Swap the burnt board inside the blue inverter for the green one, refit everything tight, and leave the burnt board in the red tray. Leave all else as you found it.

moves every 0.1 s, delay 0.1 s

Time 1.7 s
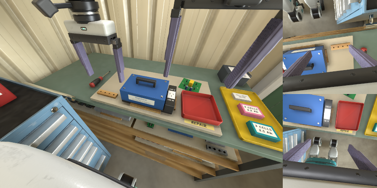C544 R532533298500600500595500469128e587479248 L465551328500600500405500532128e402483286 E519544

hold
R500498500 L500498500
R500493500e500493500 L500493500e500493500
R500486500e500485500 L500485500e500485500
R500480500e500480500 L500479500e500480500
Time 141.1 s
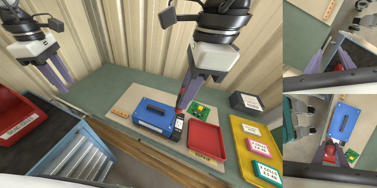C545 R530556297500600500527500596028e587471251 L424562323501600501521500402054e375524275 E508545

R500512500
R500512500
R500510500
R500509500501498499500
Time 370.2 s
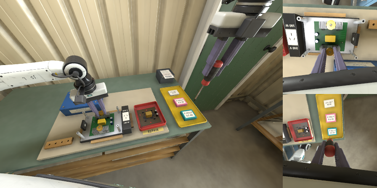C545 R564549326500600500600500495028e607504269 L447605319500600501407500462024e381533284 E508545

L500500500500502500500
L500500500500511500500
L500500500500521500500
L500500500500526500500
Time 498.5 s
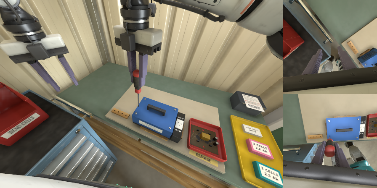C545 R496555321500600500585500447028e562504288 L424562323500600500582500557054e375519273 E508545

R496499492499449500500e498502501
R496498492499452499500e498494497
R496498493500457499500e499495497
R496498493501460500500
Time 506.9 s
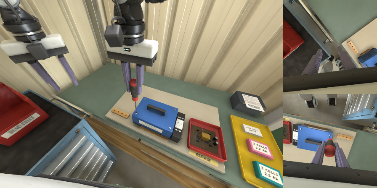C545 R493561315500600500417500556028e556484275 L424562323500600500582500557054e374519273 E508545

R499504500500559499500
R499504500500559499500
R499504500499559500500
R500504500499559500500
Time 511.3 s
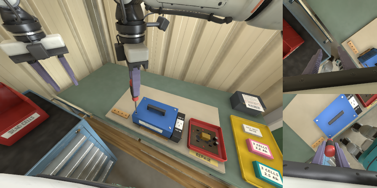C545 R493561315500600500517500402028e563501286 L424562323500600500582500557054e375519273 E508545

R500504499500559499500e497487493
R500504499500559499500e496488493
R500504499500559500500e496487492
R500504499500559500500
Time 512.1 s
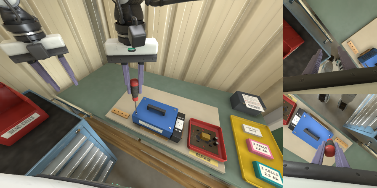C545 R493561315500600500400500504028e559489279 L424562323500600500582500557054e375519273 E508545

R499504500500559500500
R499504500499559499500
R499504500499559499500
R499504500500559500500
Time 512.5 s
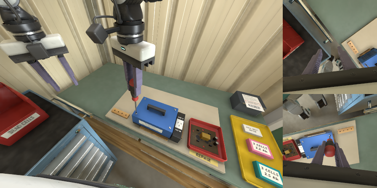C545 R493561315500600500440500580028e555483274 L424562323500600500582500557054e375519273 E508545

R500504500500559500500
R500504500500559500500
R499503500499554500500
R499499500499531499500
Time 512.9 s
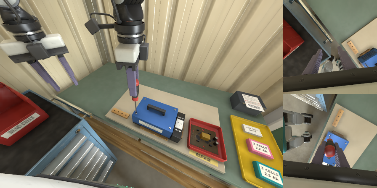C545 R493561316500600500524500597028e550478269 L424562323500600500582500557054e375519273 E508545

R499494500499502499500
R500494499500473500500e506501503
R501497499500453501500e512505509
R501499500500445501500
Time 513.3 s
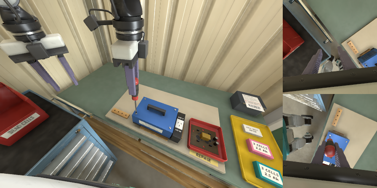C545 R493559315500600500501500600028e550478269 L424562323500600500582500557054e375519273 E508545

R500500500500443500500
R500500499500443500500
R500500499500443500500
R501500500500443500500
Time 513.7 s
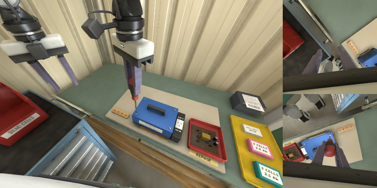C545 R493559315500600500424500565028e556484275 L424562323500600500582500557054e375519273 E508545

R501500500500443500500
R501500500500443500500e508511509
R501500500500443500500
R501499500500443500500
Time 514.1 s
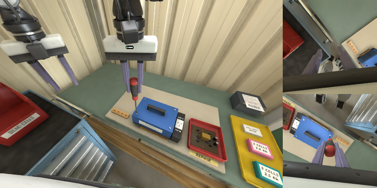C545 R493559315501600500400501493028e559488278 L424562323500600500582500557054e375519273 E508545

R501500500500443500500
R501500501499443500500
R501500501499443500500e503512507
R500500501500443500500
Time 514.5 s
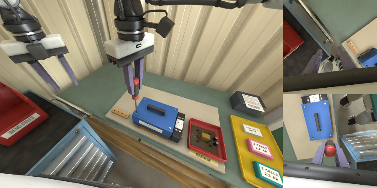C545 R494559315500600500451500413028e561495283 L424562323500600500582500557054e375519273 E508545

R500500500500443500500
R500500501500443500500
R500500501500443500500
R500500501500443500500e500509505
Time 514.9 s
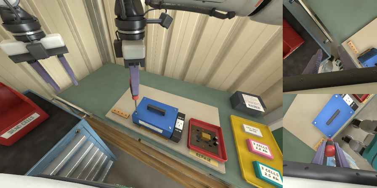C545 R494559315500600500525500403028e562499285 L424562323500600500582500557054e375519273 E508545

R500500501500443500500
R499500500499443500500
R499501500500446499500
R499505500500467500500
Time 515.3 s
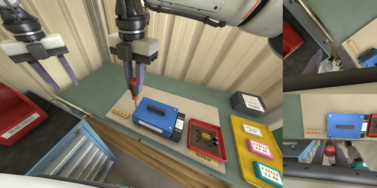C545 R493559316500600500594500465028e562505288 L424562323500600500582500557054e375519273 E508545

R500509500500489500500
R500507500
hold
hold
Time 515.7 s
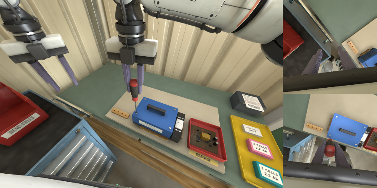C545 R493561316500600500597500475028e562507289 L424562323500600500582500557054e374519273 E508545

hold
R501504500500525500500
R501504500500550500500e501491496
R501504500500558500500e501489495
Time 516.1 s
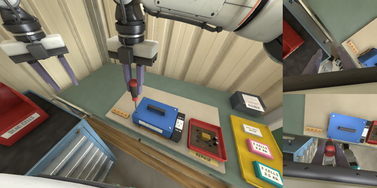C545 R493561316500600500587501451028e563506289 L424562323500600500582500557054e375519273 E508545

R501504500500559500500e500489495
R501504500500559500500e500489495
R501504499500559500500e499489495
R500504499500559499500e498489495
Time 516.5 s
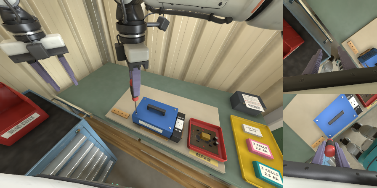C545 R494561315499600500507500400028e563500286 L424562323500600500582500557054e375519273 E508545

R500504499500559499500e497488494
R500504499500559499500e497487492
R500504499500559500500e496487492
R499504499500559500500
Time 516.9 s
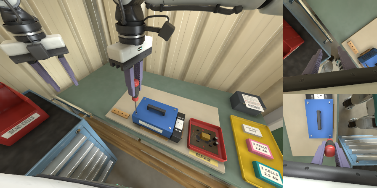C545 R493561315500600500435500424028e562496284 L424562323500600500582500557054e375519273 E508545

R499504499500560499500
R499504500499560499500
R499504500499559500500
R499504499500559500500
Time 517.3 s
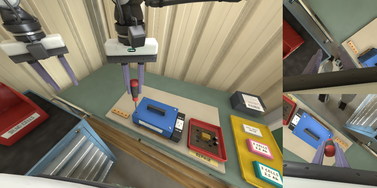C545 R493561315500600500400500504028e560490280 L424562323500600500582500557054e375519273 E508545

R499504499500559499500e490485488
R499504500500559499500e487485487
R499504500500559500500e487487487
R499504500500559500500e487488488
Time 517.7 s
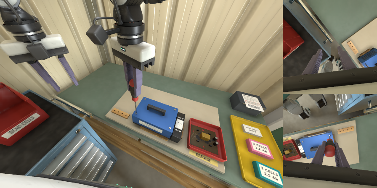C545 R493561315500600500440500580028e556484275 L424562323500600500582500557054e375519273 E508545

R499504501499559500500e486489488
R500504501499559500500
R500503500500555500500
R500499500500531499500
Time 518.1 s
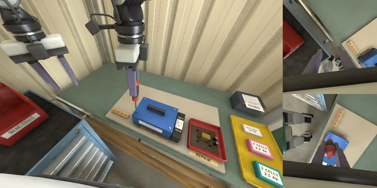C545 R493561316500600500523500597028e550479269 L424562323500600500582500557054e375519273 E508545

R499494500500502499500
R500494499499474500500
R500497499500453500500
R500499500500444500500
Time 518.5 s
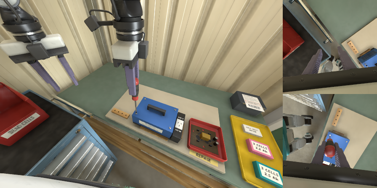C545 R493560315500600500501500600028e551479270 L424562323500600500582500557054e375519273 E508545

R500500499500443500500
R500500499500443501500
R501500499500443500500
R501500500500443500500
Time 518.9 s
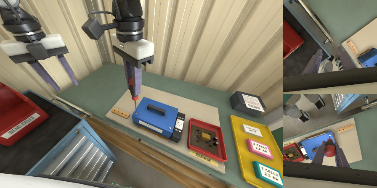C545 R493560315500600500431500572028e555483274 L424562323500600500582500557054e375519273 E508545

R501500500500443500500e508512510
R501500500500443500500
R501500500500443500500
R501500500499443500500
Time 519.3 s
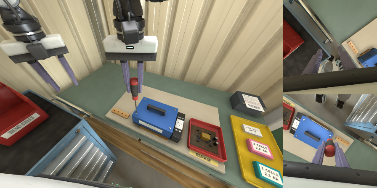C545 R493559315500600501402500482028e560490280 L424562323500600500582500557054e375519273 E508545

R501500500499443500500
R501500501500443500500e504510507
R501500501500443500500
R500500500500443500500
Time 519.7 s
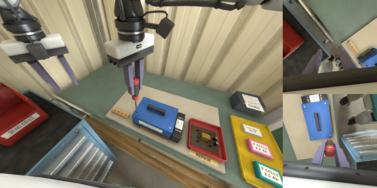C545 R494560315500600500451500413028e562496284 L424562323500600500582500557054e375519273 E508545

R500500501500443500500
R500500501500443500500
R500500501499443500500
R499500501499443500500e499509504
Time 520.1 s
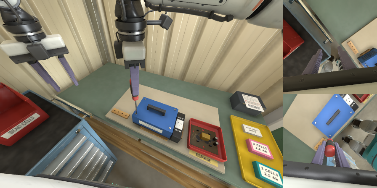C545 R494560315500600500525500403028e563501286 L424562323500600500582500557054e375519273 E508545

R499500501500443500500
R499500500501443500500
R499501500500446500500
R500505500500467500500
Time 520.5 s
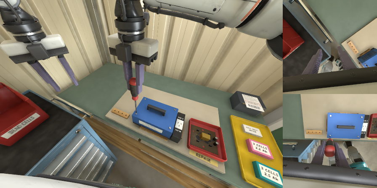C545 R493560316500600500594500466028e562506289 L424562323500600500582500557054e374519273 E508545

R500509500500493500500
R501506500500523500500
R501505500500547499500
R501504500500557499500
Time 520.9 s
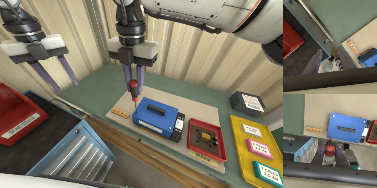C545 R493561316499600500587501451028e563507289 L424562323500600500582500557054e374519273 E508545

R501504499500559500500e500488495
R501504499500559500500e501487494
R501504499500559500500e499489495
R500504499500559499500e498489494
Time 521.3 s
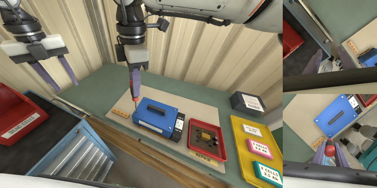C545 R494561315499600500517500402028e563502287 L424562323500600500582500557054e374519273 E508545

R500504499500559499500e497489494
R500504499500559499500e497488493
R500504499500559500500e496487493
R499504499500559500500e495487492
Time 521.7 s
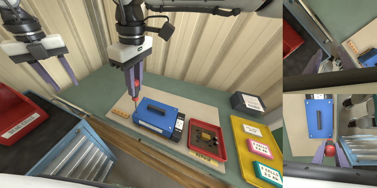C545 R493561315500600500434500425028e562497284 L424562323500600500582500557054e375519273 E508545

R499504499500559499500e494487492
R499504500499559499500e493487491
R499504500499559500500
R499504499500559500500
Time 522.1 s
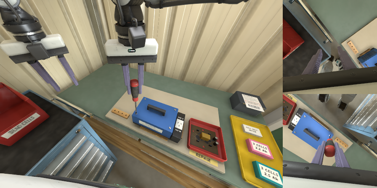C545 R493561315500600500400500504028e560491280 L424562323500600500582500557054e375519273 E508545

R499504499500559499500
R499504500500559499500
R499504500499559500500
R499504501500559500500
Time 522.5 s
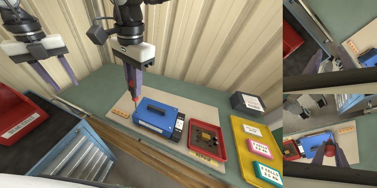C545 R493561315500600500440500580028e556485276 L424562323500600500582500557054e375519273 E508545

R499504500500559500500
R500504501500559500500e484488486
R500504501499555500500e484489486
R500504500499535499500e489494492
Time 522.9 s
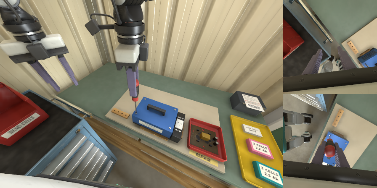C545 R493561316500600500524500597028e551479270 L424562323500600500582500557054e375519273 E508545

hold
hold
R500504500500501500500
hold
hold
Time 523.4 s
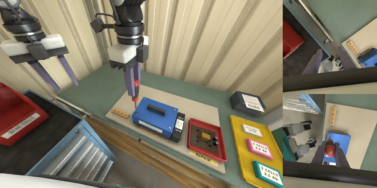C545 R493562316500600500543500590028e549478268 L424562323500600500582500557054e374519273 E508545

R500499500499496500500
R500494500499489500500
R500493499500471500500
R500497499500453500500
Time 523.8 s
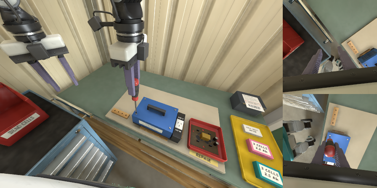C545 R493560315500600500530500595028e549478268 L424562323500600500582500557054e375519272 E508545

R500500499500445500500
R500500500500443500500
R501500499500443500500
R501500499500443500500
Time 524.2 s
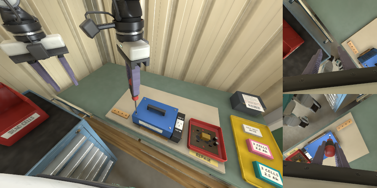C545 R493560315500600500448500586028e554483273 L424562323500600500582500557054e375519272 E508545

R501500500500443500500
R501500500499443500500
R501500500500443500500e507512508
R501500500500443501500
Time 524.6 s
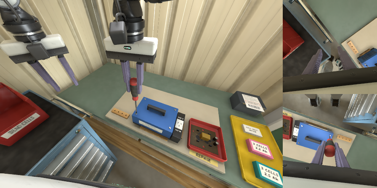C545 R493560315500600500401500515028e559489279 L424562323500600500582500557054e375519273 E508545

R501500500500443500500
R501500501500443500500
R500500500500443500500
R500500500499443500500e502511507
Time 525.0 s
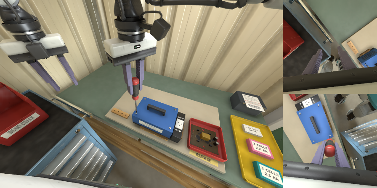C545 R494559315500600500433500426028e562496283 L424562323500600500582500557054e375519273 E508545

R500500501499443500500
R500500501500443500500
R501500501500443500500
R500500501500443500500
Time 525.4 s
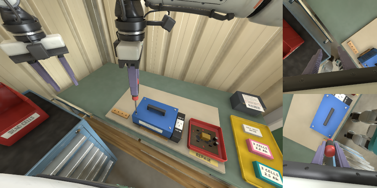C545 R494560315500600500503500400028e562500286 L424562323500600500582500557054e375519273 E508545

R500500501500443500500
R499500501500443500500e499507503
R499500500500443500500
R499501500500446500500
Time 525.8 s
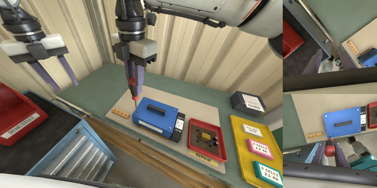C545 R493560316500600500579500438028e562504288 L424562323500600500582500557054e375519273 E508545

R500505500500467500500
R500509500500493499500
R500506500500523500500
R501505500500547500500
